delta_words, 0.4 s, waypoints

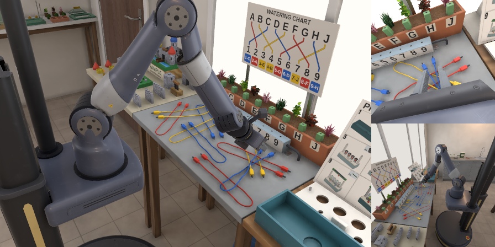R 263 635 888, 59 70 41, 56 0 -83, 26. Base. Camera 1532, 1 53 85, 100 -1 0

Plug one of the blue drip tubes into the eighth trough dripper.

R right 42 down 39 away 28 tipaway 0 B500500500
